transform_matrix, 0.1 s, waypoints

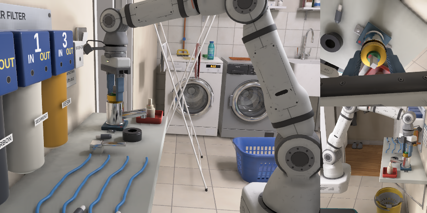R 565 -180 103, 0 0 -100, 57 -82 0, 48. Camera 424 739 311, 0 -97 -25, -100 -1 3
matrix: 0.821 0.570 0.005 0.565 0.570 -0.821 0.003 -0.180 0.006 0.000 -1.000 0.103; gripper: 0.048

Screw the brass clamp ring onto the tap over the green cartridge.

matrix: 0.999 -0.054 0.006 0.566 -0.054 -0.999 0.000 -0.180 0.006 0.000 -1.000 0.103; gripper: 0.038
